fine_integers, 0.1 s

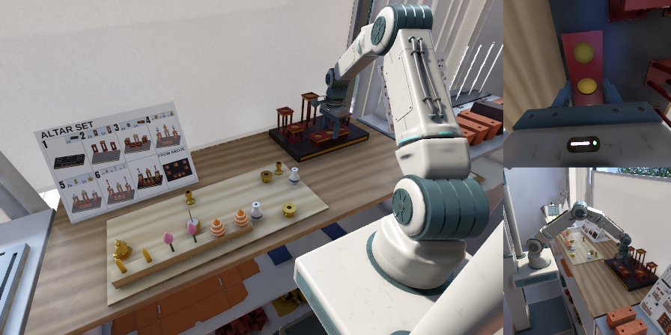R 610 -232 68, 0 0 -100, 100 0 0, 56. Base. Camera -99 413 587, 74 -30 -60, -41 -91 -6
60960,-23192,6787,22190,22188,-37,5555,0,0,0

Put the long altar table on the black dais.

60972,-23199,6775,22195,22188,-34,6955,1,1,3
